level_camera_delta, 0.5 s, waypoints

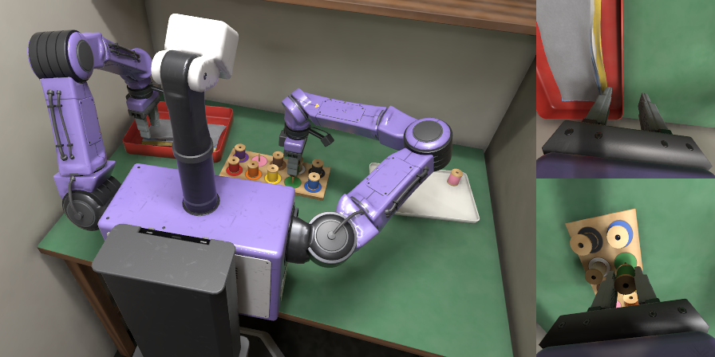R 89 817 863, 0 100 0, -27 0 -96, 32. L -342 771 975, 1 100 0, -31 0 -95, 48. Base. Camera 1699, 1 71 70, 100 -2 0

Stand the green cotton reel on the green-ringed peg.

R500506500500500500489
